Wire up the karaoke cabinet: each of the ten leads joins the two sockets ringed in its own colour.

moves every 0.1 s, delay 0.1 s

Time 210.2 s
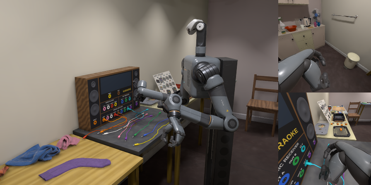C515 R493640722444580522561521576011t518527608i526565609m506544575r487540567e588626680 L533626484451584476439487578010t517473608i526435609m506456575r487460567e621620534

R520476481502486495500
R516480485502489496500
R511485490502492497500
R507491493501494498500
R504495496
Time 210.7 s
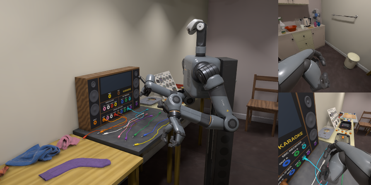C515 R504628712447584512542514590011t518527608i526565609m506544575r487540567e598625682 L533626484451584476439487578010t517473608i526435609m506456575r487460567e621620534

R501498499500499500500
R500500500
hold
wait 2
B500500498
B500500493
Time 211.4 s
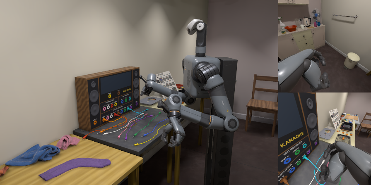C515 R505626711447584511539513591011t518527608i526565609m506544575r487540567e599625682 L533626484451584476439487578010t517473608i526435609m506456575r487460567e621620534

B500500483
B500500473
R501500501 L499500501 B500500465
B500500458
B500500451
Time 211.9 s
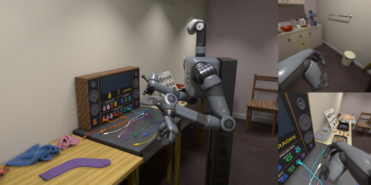C515 R512626718448584515546513588011t518527608i526565609m506544575r487540567e605625683 L524626489449584479444486582010t517473608i526435609m506456575r487460567e615620533

B500500444
B500500439
R501500501 L500500501 B500500433
B500500428
B500500425
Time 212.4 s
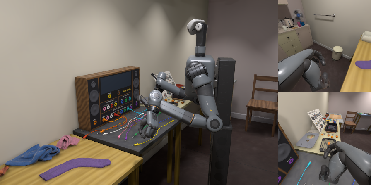C515 R539626737452584526564513576011t518527608i526565609m506544575r487540567e621625682 L500627511446584491464486592010t517473608i526435609m506456575r487460567e598620534

B500500422
B500500420
B500500419
R500500500500501500500 B500500419
B500500419
